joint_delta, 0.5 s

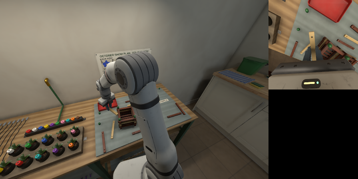R joints -26 21 108 1 51 -14, 498 220 185, 0 1 -100, 65 -76 -1, 15. Torso joints 502. Camera 8 131 726, 77 -17 -62, -22 -98 0

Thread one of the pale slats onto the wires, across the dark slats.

R613410601493491167485
